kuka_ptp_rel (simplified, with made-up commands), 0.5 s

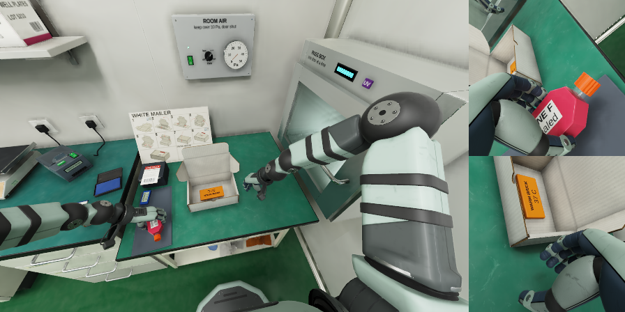R joints 131 21 18 116 8 3 -47, 468 -150 913, -13 -11 -99, 78 60 -17, 44, tips 13 11 104, 17 68 105, 3 68 105, -11 69 102. L joints 123 50 11 108 0 -21 -109, 422 257 858, 0 0 -100, -28 96 0, 46, tips 13 -10 104, 18 -68 105, 3 -68 105, -10 -68 102. Torso joints 757. Base. Camera 134 -13 1492, 69 -12 -71, -17 -99 0

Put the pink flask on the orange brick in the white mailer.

R: PTP_REL {A1 0.10, A2 0.05, A3 -0.03, A4 0.12, A5 0.00, A6 0.05, A7 -0.02}
R: GRIP(44.0)
L: PTP_REL {A1 0.38, A2 1.60, A3 1.57, A4 1.27, A5 1.70, A6 3.23, A7 3.03}
L: GRIP(31.1)
